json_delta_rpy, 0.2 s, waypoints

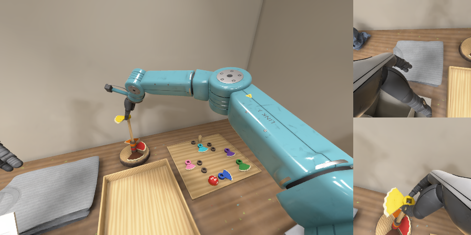R 744 -184 254, 21 31 -93, 87 -49 3, 13, tips 15 27 124, 15 66 125, 6 45 64. L 586 131 284, -31 -40 -86, -79 -40 47, 96, tips 15 12 123, 21 -106 124, 4 -106 125. Base. Head -36 28. Camera 175 -53 531, 72 -51 -47, -58 -81 0

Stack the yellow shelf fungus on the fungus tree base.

{"right": {"position": {"x": 0.2, "y": -0.2, "z": -30.2}, "grip": 0.01, "thumb": {"thumb_x": 2.0, "thumb_y": 19.9, "thumb_z": -5.7}, "index": {"index_x": 3.3, "index_y": -19.9, "index_z": -6.9}, "middle": {"middle_x": -0.1, "middle_y": -1.0, "middle_z": 1.4}}, "left": {"position": {"x": 0.1, "y": 0.0, "z": -0.1}, "rotation": {"roll": 0.0, "pitch": 0.1, "yaw": 0.0}}, "base": {"forward": 0.1, "left": -0.1, "turn_left": 0.0}}
